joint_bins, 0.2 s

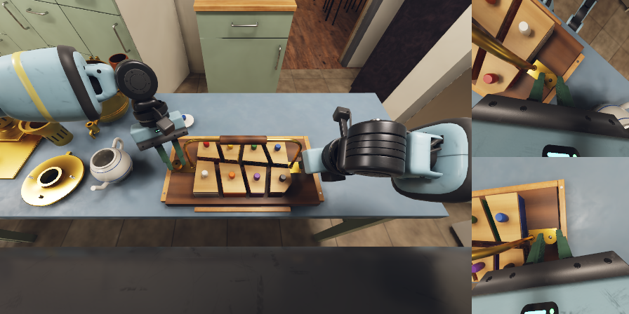R joints 97 53 -76 137 51 -89 72, 442 -189 789, 41 6 -91, 14 -99 0, 23. L joints 124 40 -103 102 112 -80 -97, 447 156 788, -36 -17 -92, -44 90 0, 23. Torso joints 314. Base. Head 0 58. Camera 212 0 1199, 52 0 -85, 0 -100 0

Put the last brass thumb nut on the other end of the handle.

127 122 129 128 126 116 147 0 127 114 129 118 124 107 80 0 128 128 128 128 128 128
